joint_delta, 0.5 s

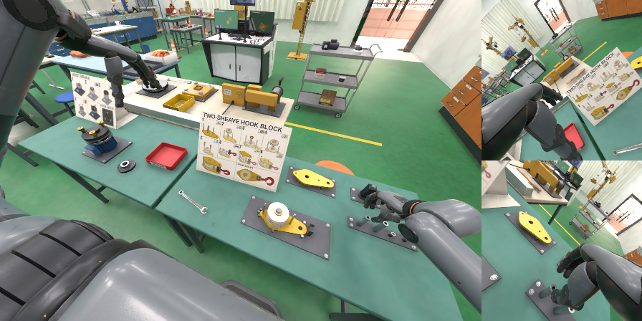R joints 6 64 -23 118 42 -55 30, 544 -299 890, 0 1 -100, 98 22 0, 32, tips 16 23 123, 26 72 125, 6 71 124, -13 40 67. L joints -16 79 59 124 91 -97 22, 405 451 1246, 0 0 -100, -100 0 0, 96, tips 17 13 122, 29 -106 123, 6 -107 125, -18 -107 121. Torso joints 682. Base. Camera 123 32 1436, 63 27 -73, 40 -92 0

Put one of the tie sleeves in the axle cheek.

R488480481476471527495501t500500500i500500500m500500500r500500499 B500500500
